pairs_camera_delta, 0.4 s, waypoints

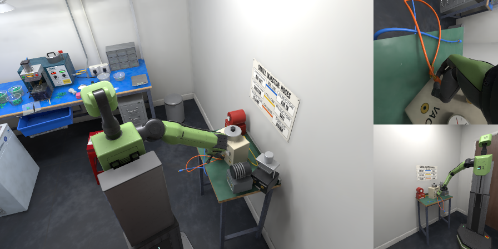R 248 232 1684, 75 48 46, -39 -23 89, 2, tips 15 35 105, 19 59 108, 6 45 62, -11 43 55. Base. Camera 2131, -7 -76 -65

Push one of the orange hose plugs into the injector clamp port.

position x=+0 y=+0 z=+0 rotation rx=+0.1 ry=-0.1 rz=+0.0 grip=-2 thumb thumb_x=+2 thumb_y=+10 thumb_z=-5 index index_x=+1 index_y=-11 index_z=-6 middle middle_x=+0 middle_y=+0 middle_z=-1 ring ring_x=+0 ring_y=+0 ring_z=+1 | base forward=+0 left=+0 turn_left=+0.0
